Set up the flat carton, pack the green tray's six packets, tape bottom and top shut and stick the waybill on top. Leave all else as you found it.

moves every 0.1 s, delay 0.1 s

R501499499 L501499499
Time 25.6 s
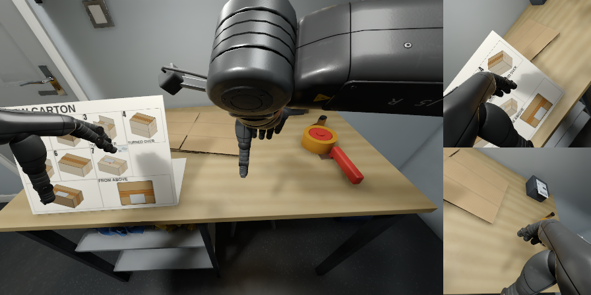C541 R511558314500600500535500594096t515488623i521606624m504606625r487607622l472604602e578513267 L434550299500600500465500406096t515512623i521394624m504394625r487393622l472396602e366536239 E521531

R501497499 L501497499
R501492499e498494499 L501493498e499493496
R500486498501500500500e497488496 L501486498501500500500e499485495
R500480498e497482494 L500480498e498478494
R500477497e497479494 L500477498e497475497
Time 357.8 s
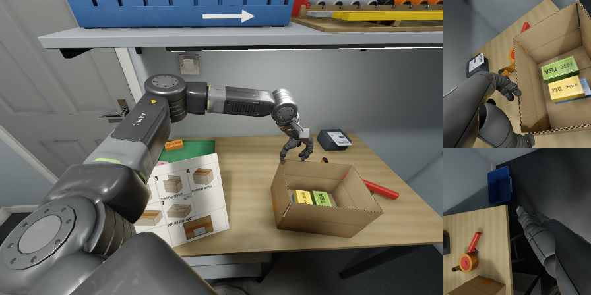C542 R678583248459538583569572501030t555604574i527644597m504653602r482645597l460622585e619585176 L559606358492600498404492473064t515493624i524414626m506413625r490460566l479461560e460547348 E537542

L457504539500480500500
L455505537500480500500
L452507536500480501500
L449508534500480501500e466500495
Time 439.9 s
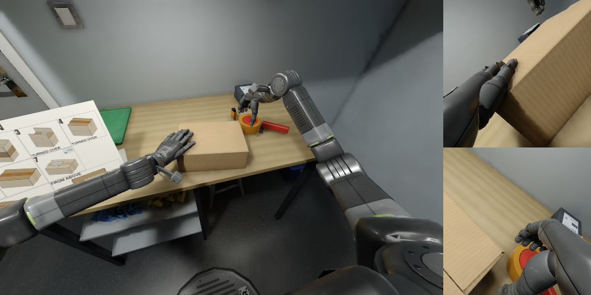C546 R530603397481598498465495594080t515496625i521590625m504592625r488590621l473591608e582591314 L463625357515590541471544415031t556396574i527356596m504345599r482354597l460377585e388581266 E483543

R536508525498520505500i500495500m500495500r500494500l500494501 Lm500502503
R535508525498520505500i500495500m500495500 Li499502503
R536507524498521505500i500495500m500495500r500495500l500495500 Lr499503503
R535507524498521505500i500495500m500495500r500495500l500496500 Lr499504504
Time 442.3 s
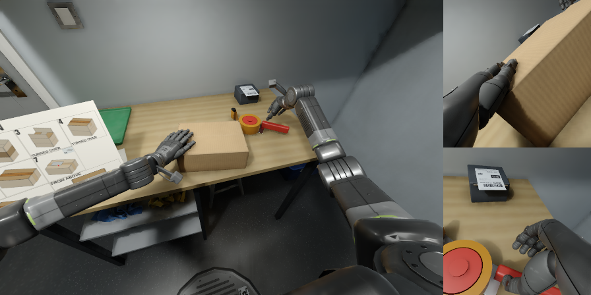C546 R558617417465593513535500594043t515517624i521576625m504576625r488577621l472579609e581593313 L463625357515590542471545415030t555396574i527357597m504346602r482355597l460377585e388581265 E483543

R499526493 L500511498
R499525496 L500511498t500501502
R500523499
R500522500e501505496 L499511498
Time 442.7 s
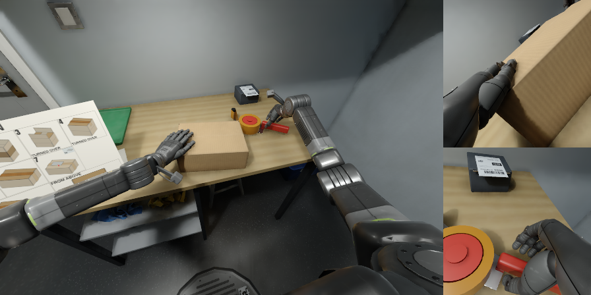C546 R558627415465593513535500594043t515517624i521576625m504576625r488577621l472579609e581597310 L463625357515589542471545415030t555396574i527357597m504346602r482355597l460377585e388582266 E483543

R500514500
R500506500 Lt500501502
hold
Rt500503500i500498500m500498500r500498500l500498500 Lm501504503r500503505
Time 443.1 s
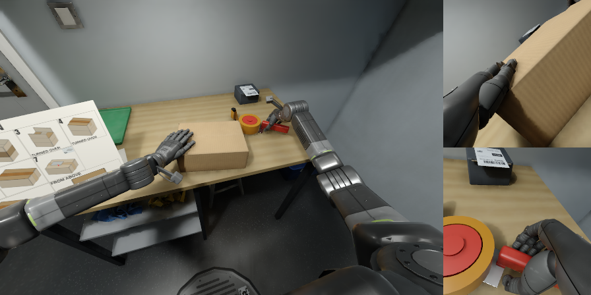C546 R558631415465593513535500593043t515517624i521576625m504576625r488577621l472579609e582598309 L463625357515589542471545415029t555396574i527356597m504346601r482355597l460377585e388582265 E483543

Rt500505500i500496500m500496500r500496500l500496500
Rr500496500l500496500 Lt501502502m501504504
Rt500504500i500496500m500496500r500496500l500496500 Lm501505505r500503503
Rt500503500i500496500m500496500r500496500l500496500 Lt500502503r500504504
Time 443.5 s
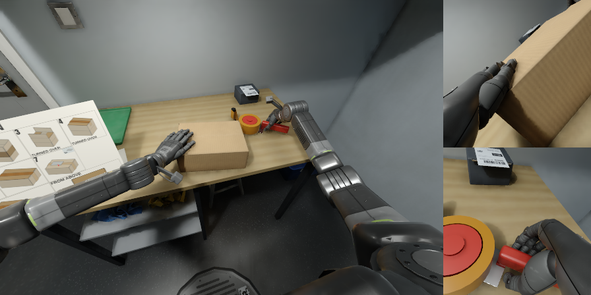C546 R558631415465593513535500593035t515522624i521572625m504572625r488573621l472575609e582598309 L463625357515589542471545415029t554396574i527356597m505347601r482355597l460377585e388582265 E483543

Rt500503500i500496500m500496500r500496500l500496500 Lt503502502m500505505r500503504
Rt500503500i500496500m500496500r500496500l500495500
Rt500503500i500496500m500496500r500496500l500495500
Rt500503500i500496500m500496500r500496500l500495500 Lt500501502r500506506
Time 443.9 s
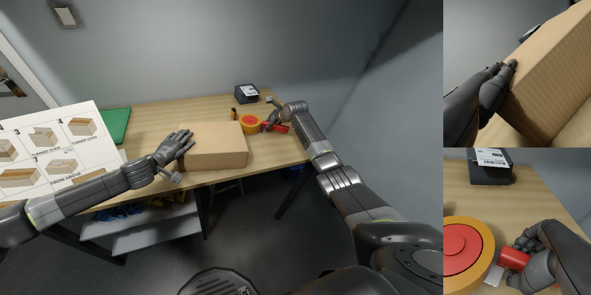C546 R558631415465593513535500594026t515525624i521567625m504567625r488568621l472569609e582598309 L463625357515589542471545415029t555396574i527357597m505347601r482355597l460377585e388582265 E483543

Rt500503500i500496500m500496500r500496500l500494500 Lm500505506r500507507
Rt500504500i500496500m500496500r500496500l500494500 Lt501502502r500506506
Rt500504500i500496500m500496500r500496500l500494500 Lr500503502
Rt500504500i500501500m500501500r500496500l500494500 Lm500504505r500503503
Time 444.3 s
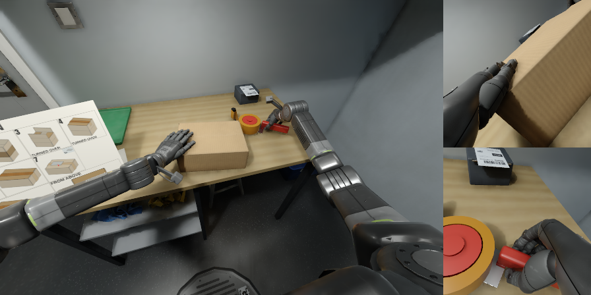C546 R558631415465593513535500594020t515528624i521563625m504563625r488563621l472562609e582598309 L463625357515589543471545416029t555396574i527357597m504347602r482356598l460377585e388582265 E483543

Rt501513497i500494498m500497499r500495500l501498500 Lt500501502r500503503
Rt503528489i499486495m500493497 Lt501501502
Rt505538482i499480492m500490496r500495498
Rt504537482r501494498l500498499
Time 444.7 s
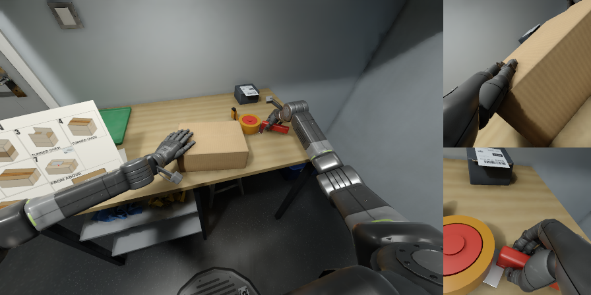C546 R558631415465593513535500594016t516531624i521562625m504562625r487561622l472561610e582598309 L463625357515589542471545416029t555396575i527357597m504346602r482355597l460377585e388582266 E483543

Rt504537482i499479492m501489496l500496499
hold
Lt501502501
hold
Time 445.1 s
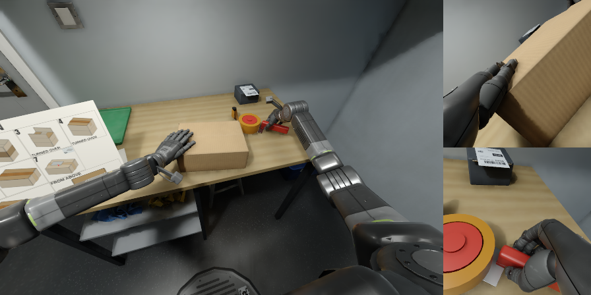C546 R558631415465593513535500594016t516531624i521562625m504561625r488560622l472559609e582598309 L463625357515589542471545416029t555396575i527357597m504346602r482355597l460377585e388582265 E483543

hold
Lt501501502
hold
Lt499501502i499502503
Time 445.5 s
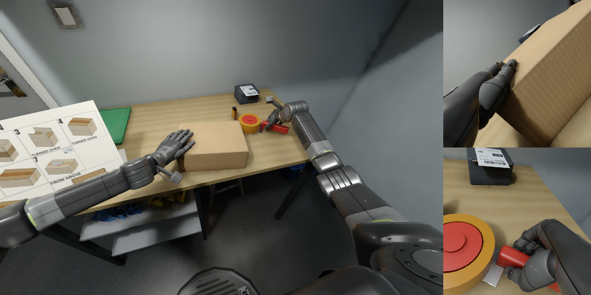C546 R558631415465593513535500594016t516531624i521561625m504561625r488560622l472559609e582598309 L463625357515589542471545416029t555396574i527357597m504346602r482355597l460377585e388582265 E483543

Lt500501502
hold
Li500501502
Li500502502
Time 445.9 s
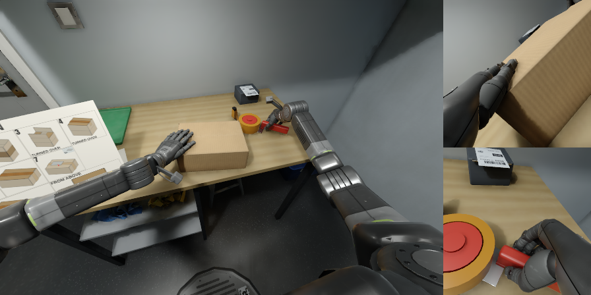C546 R558631415465593513535500594016t516531624i521561625m504561625r488560622l472559609e582598309 L463625357515589542471545416030t555396575i526356597m504346602r482355597l460377585e388582265 E483543

Lt501502501i500503503
Li500503504
Lt501501501i501502502r501503504
R500490501499502503500 Lt500500501
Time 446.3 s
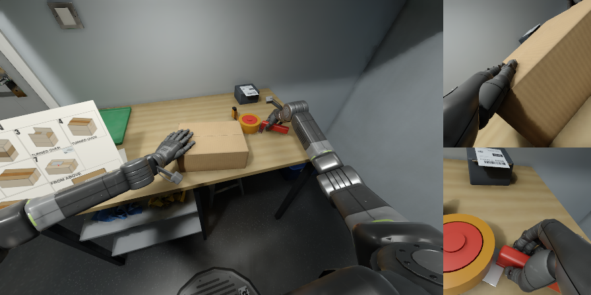C546 R558631415465593513535500594016t516531624i521561625m504561625r488560622l472559609e582598309 L463625357515589542471545416030t554396575i527357597m504347602r482355597l460377585e388582265 E483543

R501474501497504510500 Lt501501501i500501501
R503460501496505514500 Lt501501501r500503503
R507456500498503514500t502537482r500495498 Li500502502r500503504
R511461498502500509500i499478491 Lt501501501i500503503m500505505r500503503
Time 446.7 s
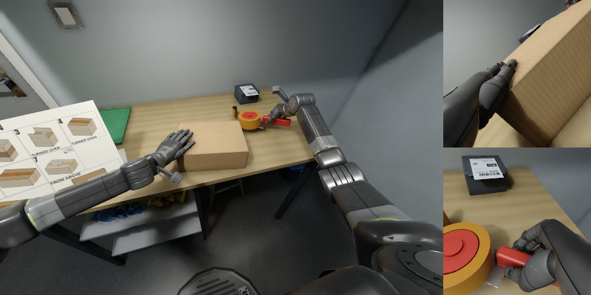C546 R559619415452587512539509592016t516531624i521562626m504562625r488556620l473557609e583594311 L463625357515589542471545415030t555396574i527356596m505346602r482355597l460377585e388582265 E483543

R516467496506497504500
R518471494510493499500 Lr501507507
R522475493513491494500 Lt500501501r500503502
R523477493515490492500
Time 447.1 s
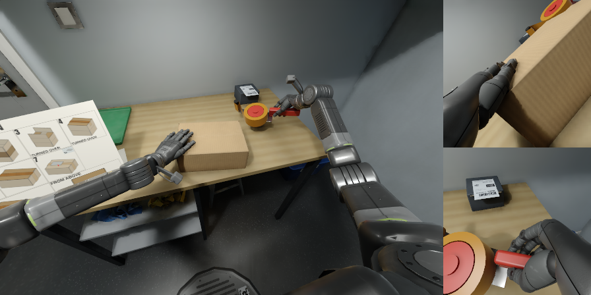C546 R565609414451586517533501594014t512531624i525560625m504560625r488555619l472557609e588593309 L463625357515589543471545416029t555396574i527357597m505347602r483356599l460377585e388582265 E483543

R522480493516489492500t507537482 Lt499501502m500504504r500502501
R519482492516489492500 Lr500502501
R516484491516489492500 Li500502502r500502500
R514486490516489491500t508537482l501499500
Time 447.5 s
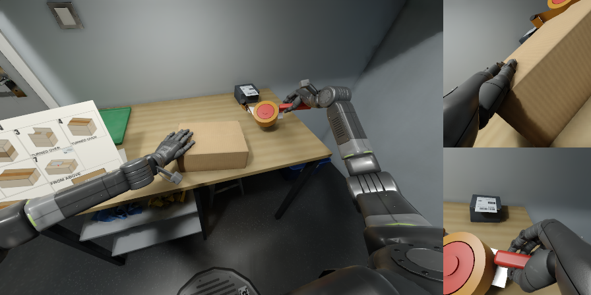C546 R574601411460586530516474595014t513531624i525560625m504560625r488555619l472557609e598594301 L462625357515589543471545416029t555396574i527357597m505347602r483355598l460377585e388582265 E483543

R512488490516489492500 Lt498501502
R509490489515489492500 Lr500504502
R507492489515489492500t509538482i494480491 Lt497500502i499502502r499500499
R505494488515489491500 Lt498500502m500505506r499499499
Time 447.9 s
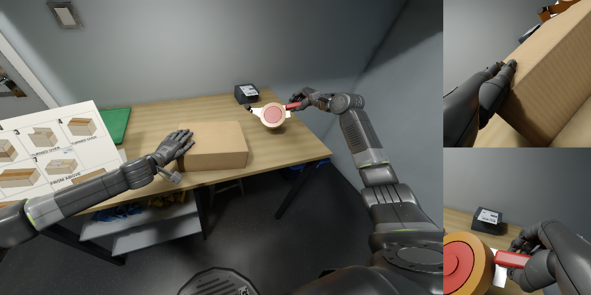C546 R579597408465583543497453588014t513531624i524560625m504560625r488555619l473557609e605596293 L462625357516589542471545415030t554396574i527356596m504347601r482356596l460377585e388582265 E483543

R504494488516489491500 Lr500502503
R503495487516489492500 Lt496500502i500503503r500503504
R502496487516489492500 Li500503504
R500496487515489492500 Li500504504r501502504
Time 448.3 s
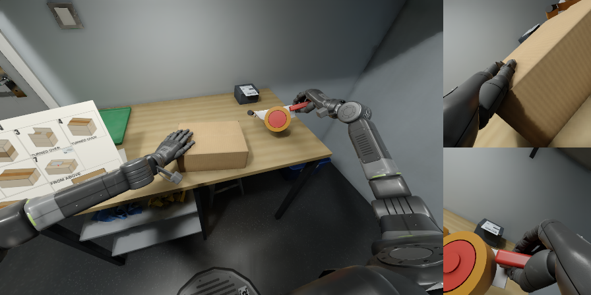C546 R581596404468578554480438576015t512531624i518561625m504560625r488555619l472556609e607597288 L462625357515589542471545415029t553395574i526356596m504346601r482355596l460377585e388582265 E483543

R498496486515489491500t511538482i502480492m501490495l500501500 Lt496500502i501504504r501500501
R497495485515489491500 Li501503504m501506506r501501502
R496496483515489491500 Lr501503504
R494495482515489492500 Li501504505
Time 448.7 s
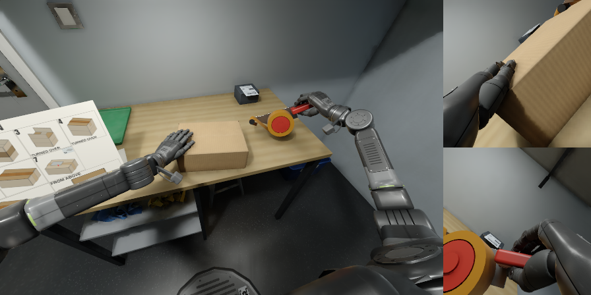C546 R580594399469569565461428558014t514531624i521561625m504560625r488555619l472557609e607602282 L462625357515589542471545415029t552395574i526356596m504346601r482355596l460377585e388582265 E483543

R491495481516489491500 Li501504504
R490494480516489491500 Li501503503m501506507
R488494479515488491500 Li501503503
R488494479515488491500
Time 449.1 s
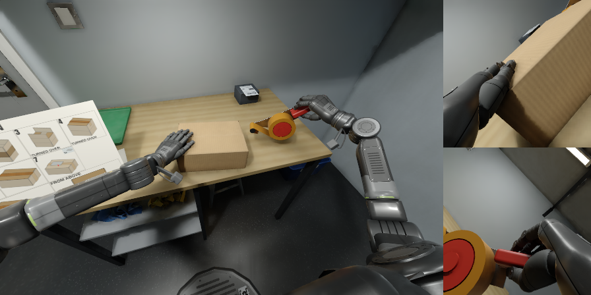C546 R577592390466557575443424531014t514531624i522561625m504560625r488555619l472557609e603609277 L462625357515589542471545415029t552395575i527357597m504347602r482355597l460377585e388582265 E483543

R488495479515488491500
R490496484512491493500t509538481i498479491 Lr501503503
R494497491507495496500
Lm502506506
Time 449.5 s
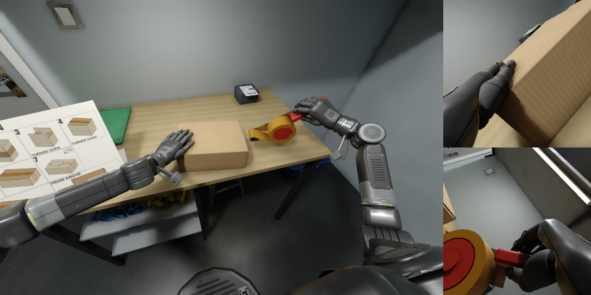C546 R573590384462547580432427511014t515531624i521561625m504560625r488555619l472557609e600613275 L462625357515589542471545415029t552395575i527357597m504347602r482355597l460377585e388582266 E483543

hold
R498499501499500501500
hold
hold
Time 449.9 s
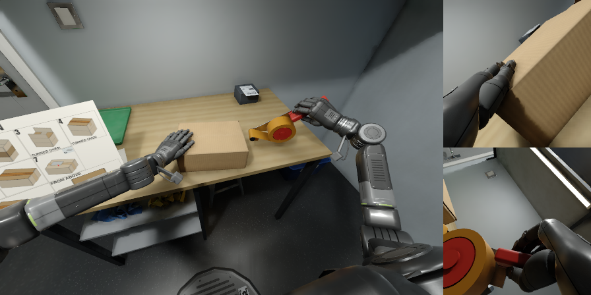C546 R573590384462548579433427511014t515531624i521561625m504560625r488555619l472557609e600613275 L462625357515589542471545415029t552395575i527357597m504347602r482355597l460377585e388582265 E483543

hold
R499498500500500501500 Lt497499501
R497502501499499502500
R493509502496497503500 Lt497500501
R489515503494495503500 Lt499501501i501503504
R488516504494494504500 Lt500501501
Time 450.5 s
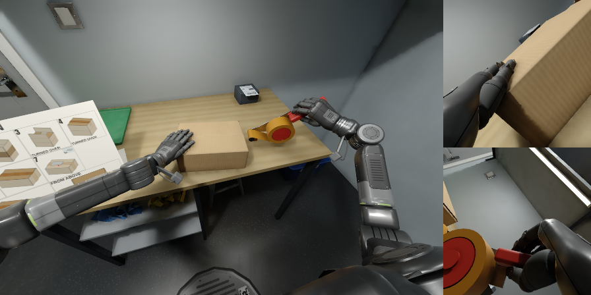C546 R572593384459549577434426512014t515531624i520561625m504560625r488555619l472557609e599613277 L462625357515589543471545415028t552395574i527357597m504347602r482355597l460377585e388582266 E483543

R488514503495495505500 Lt499501501
R489510502496496506500 Lt498500502i500502502
R490504501497498507500 Lt497500502r500503503
R491499500498499509500
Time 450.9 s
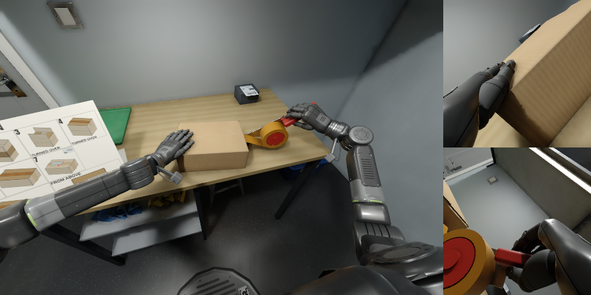C546 R568598385452551571437423512014t515531624i520561625m504560625r488555619l472557609e597614278 L462625357515589542471545415028t552395574i527356597m505347602r483355597l460377585e388582265 E483543

R492495499498500509500 Lt499501501i500503503m501506506r500503503
R494492499498499508500i500482493l501499500 Lt499501501r500503504
R495492499499499507500 Lt498500501
Rt514541481i499486494m500493496l500498500
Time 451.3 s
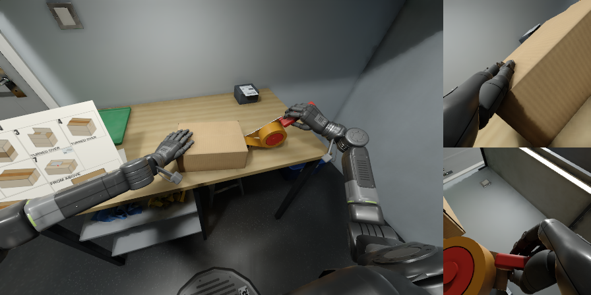C546 R566597385447548570444418514014t511528624i522557624m504558624r488555619l472558609e594615279 L462625357515589542471545415028t551395574i527357597m505347602r482355597l460377585e387582265 E483543

R495497499 Lt498500502
Lr500503503
Rt516541480m501495496l500498499 Lm501506507
Lt499501501
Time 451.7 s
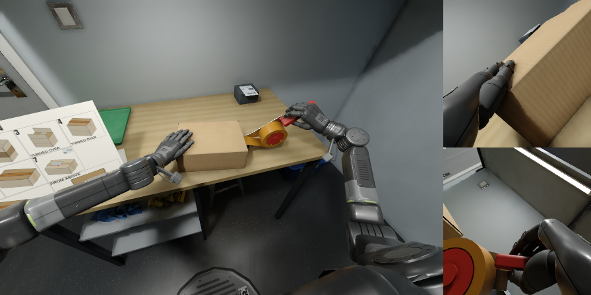C546 R566596385447547570445418513014t511527624i521557624m503557624r488555619l472559609e594615279 L462625357515589543471545415028t551394574i527357597m504347602r482355598l460377585e387582265 E483543

R495498497
R494496494499500503500 Lt501501501m501506506
R489487494499500498500 Lt500501502
R483476495500499493500t517542480e516488500
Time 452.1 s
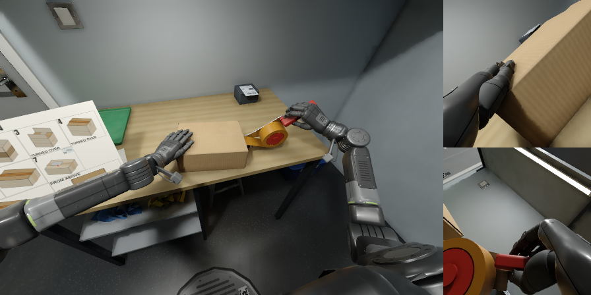C546 R565595384449549571443419514015t511527624i521557624m504558624r488555619l472558609e595615277 L462625357515589543471545416028t551395574i527357597m504347602r482355598l460377585e387582265 E483543

R478468497501499489500e521481505
R477466497501499488500
R475466497500499488500
R473467497500499487500t518542480m500494497l499498500 Lm501505506
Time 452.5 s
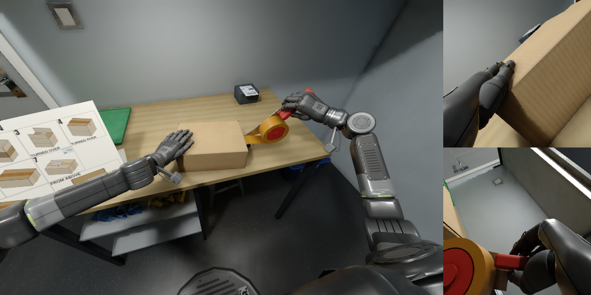C546 R558584383459557571427433512015t511527624i521557624m504558624r488555619l472559609e605605280 L462625357515589542471545415028t551395574i527357597m504347602r482355598l460377585e387582265 E483543

R470469497501500486500
R468471496502500485500
R467471496502500484500 Lr500502503
R466473496501499484500 Lm501505505
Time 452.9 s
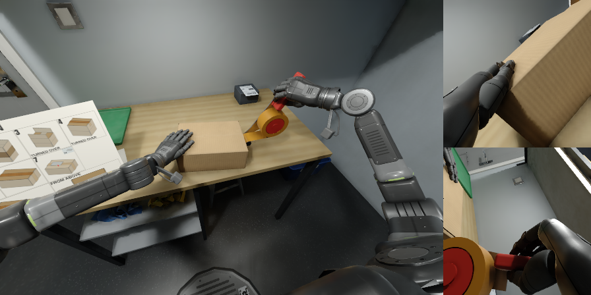C546 R549574382476564573412454511015t512527624i521557624m504558624r488555619l472559609e611591288 L462625357515589542471545415028t551395574i527357597m504346602r482355597l460377585e387582265 E483543

R465477496501500483500 Lm501504505
R463482496502500483500 Lr500502502
R463484496502500483500t518542479m501495497l498499500
R462485497502499484500 Lm501509508
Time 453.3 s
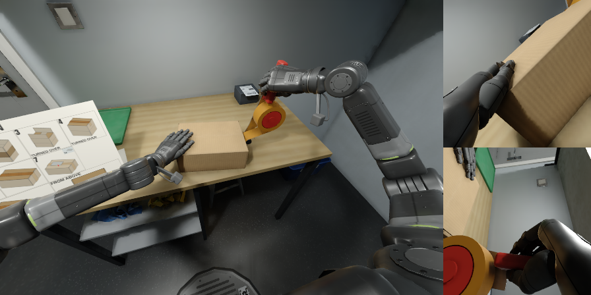C546 R537567381494567574402481510015t513528624i521558624m504558624r488555619l472558609e608581300 L462625357515589542471545415028t551395574i527357597m504346602r482355597l460377585e388582265 E483543

R462488497502500484500 Lm501505505r500502502
R462491496502500483500 Lm501508507
R462493496502500483500 Lm501505505r500503502
R461494496502500483500
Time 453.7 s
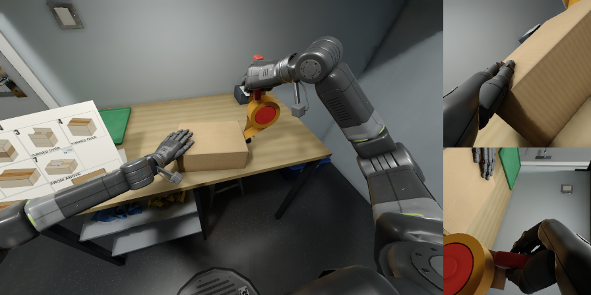C546 R526564380510564576401504510015t515529624i521559624m504559624r488555619l471559609e599577310 L462625357515589542471545415028t551395574i527357597m504347602r482355597l460377585e388582265 E483543

R461496496502500483500
R461496495502500483500t514540480i499483493m500493496l501498499 Lr500504504
R460497495502500484500 Lr500503504
R459497495502500485500
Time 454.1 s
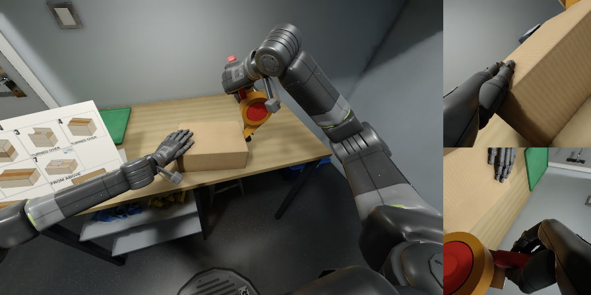C546 R512563378529556578406534510015t516529624i521560625m504559624r488555619l471558609e579569323 L463625357515589542471545415028t551395574i527357597m504347602r482355597l460377585e388582265 E483543

R459499495501500490500 Li501503504
R459499495500500495500i498482493l501497499
R458501495500500498500 Lr500503503
R460503496 Li500502502
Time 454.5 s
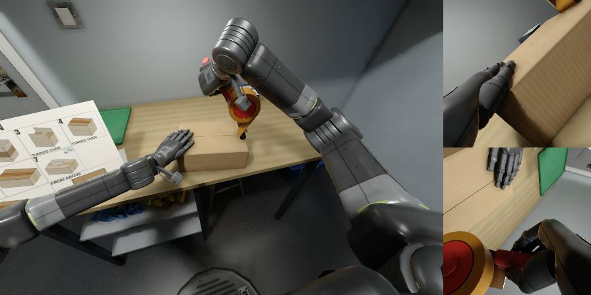C546 R497563377536551578412546511014t517530624i520561625m503559624r488555619l471558609e564565328 L463625357515589542471545415029t551395575i527356597m505346601r482355597l460377585e388582266 E483543

R462504497500500501500 Lm500505506
R463503497t512538481 Lr500504504
R462503497 Lt500500501i500503504r500504505
R462503497 Lt500501500m500506506r500503504
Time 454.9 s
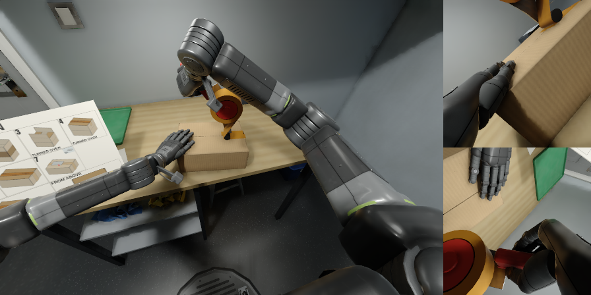C546 R483563375537550578412547511015t516530624i520561625m503559624r488555619l471558608e551563330 L463625357515589542471545415029t551395575i527356596m504346601r482355597l460377585e389582266 E483543

R462503497500500502500 Lt500501500i500503503
R462503497 Lt499500500i500506506r500504505
R462503497 Lt499499500i500505505
R465503497499499502500t511538482l503498500 Lt500499500i500503503m500506507
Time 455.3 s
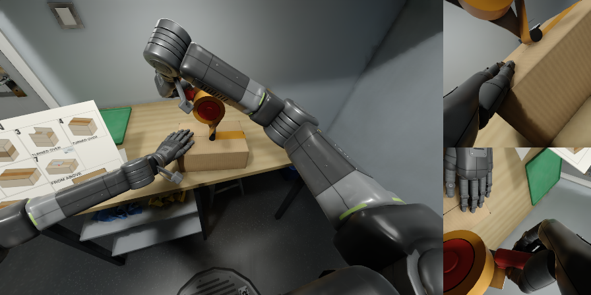C546 R468563374537550578413548511015t516530624i520561625m503559624r488555619l471558608e538560329 L463625357515589542471545415029t551395574i527357597m505346601r483355597l460377585e389582266 E483543

R477503498 Lt498499500i500503503r500503503
R490502500500500502500 Lt499500500
Lt500501500
Lt500501501r500504504
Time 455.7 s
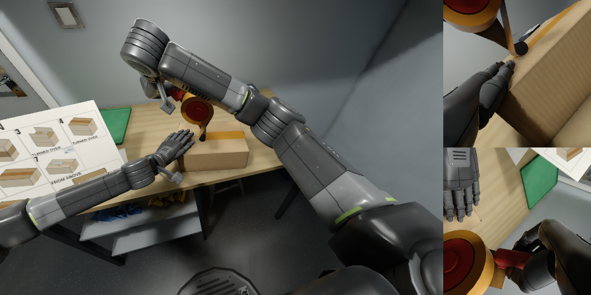C546 R462563373537549579413548511014t516531624i520561625m503559625r488555619l472558609e532559328 L463625357515589542471545415028t550394574i527356596m505346601r483355597l460377585e389582266 E483543

Lt499500501i500504504
R507498501499500503500 Lt499500501
R518490503499500505500
R529484504499500509500t510537482i500480491l503497499e532500506 Li499504505r500504505
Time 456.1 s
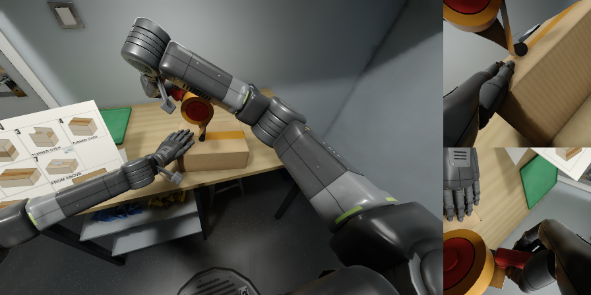C546 R463562373537550578413547511014t517531624i520562625m503560625r488555619l472558609e533559328 L463625357515589542471545416028t550395574i527356596m505346602r483355597l460377585e389582266 E483543

R534483504499500514500t508535483i500477490m501491495e541504506 Lm499506506
R537485504499500519500t505532484i500474489m501490495l501498499
R537488504499500520500t502531485l499501500 Lm499507507
R537487505499500521500 Lr499503504
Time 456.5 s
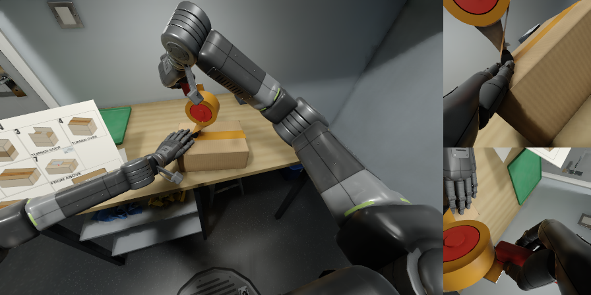C546 R476557374526558577405530510012t523535623i519565626m503560625r488555619l474555608e547560330 L463625357515589542471545416028t550395574i526356597m504346602r483355597l460377585e389582266 E483543

R537485504498500521500t499530486
R540487504498500521500 Lr500504504
R544490504498501520500t496529486 Lr500507507
R549494504498501520500t494529486i502472488
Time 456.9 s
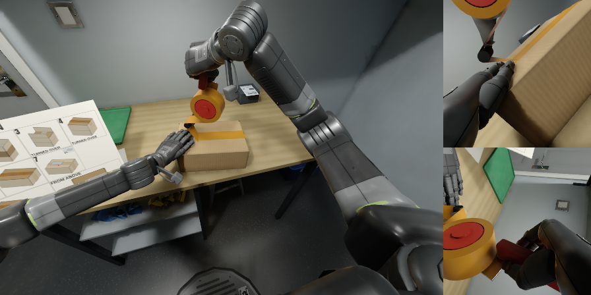C546 R493552376506565576400499509011t525536623i518565626m503558624r488555619l473556608e569571326 L463625357515589543471545416028t550395575i527356597m504347602r482355598l460377585e389582265 E483543

R551495504498500520500 Lr500503503
R553496505498500520500t493529486 Li500504504
R552496505498500520500 Lt499499500m500506506r500503503
R552497505498500520500t496533485i497475490
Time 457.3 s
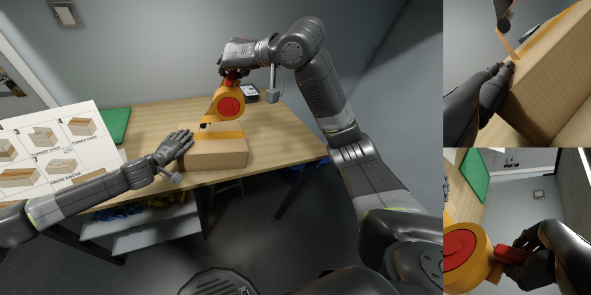C546 R510551378490566574404475510013t520532624i523563625m503558624r488555619l473556608e583578319 L463625357515589543471545416028t549395575i527357597m504347602r482355597l460377585e388582265 E483543

R553498505498500521500t499535484i497477491m501494497
R554499505498500520500e532521466 Lt499500500
R557500505498501519500e526520466 Lt502501500m501507507
R548500505498501514500
